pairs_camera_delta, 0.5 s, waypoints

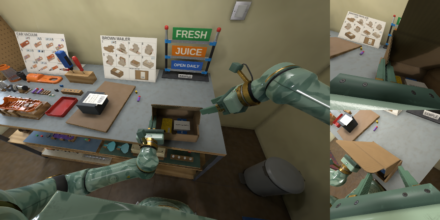R 170 -15 438, -48 21 85, 70 -49 51, 73. L -54 42 553, 6 -74 67, 100 2 -6, 2. Base. Head 8 50. Camera 1336, 0 -64 -77

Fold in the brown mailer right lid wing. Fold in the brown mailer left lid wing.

R: position x=-70 y=-42 z=-4 rotation rx=-9.9 ry=-16.7 rz=-22.0 grip=-1 | L: position x=+0 y=+0 z=+2 rotation rx=-0.6 ry=+0.0 rz=+0.0 grip=-2 | base forward=+0 left=+0 turn_left=+0.0
